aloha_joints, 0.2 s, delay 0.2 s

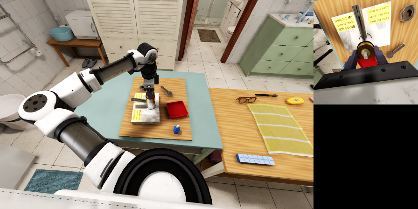R joints -69 95 83 116 -98 -94 36, 670 81 157, 0 0 -100, 99 12 0, 47. Torso joints 635. Camera 244 7 619, 61 6 -79, 9 -100 0
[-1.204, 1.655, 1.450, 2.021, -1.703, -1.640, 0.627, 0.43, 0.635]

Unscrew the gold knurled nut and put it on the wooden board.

[-1.205, 1.712, 1.484, 2.014, -1.745, -1.592, -0.283, 0.34, 0.635]
